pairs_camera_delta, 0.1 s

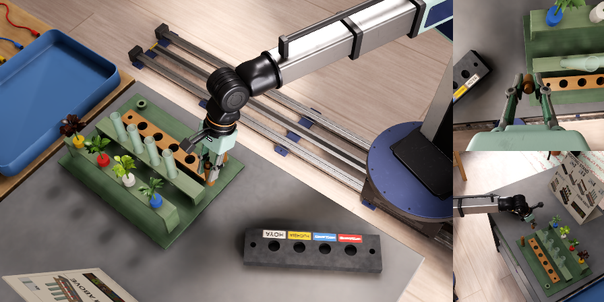R -42 46 1219, -20 75 63, -74 -54 40, 20. Base. Camera 1164, -5 -56 -83

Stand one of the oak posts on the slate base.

position x=+40 y=+46 z=-34 rotation rx=-0.6 ry=-2.2 rz=-4.0 grip=-20
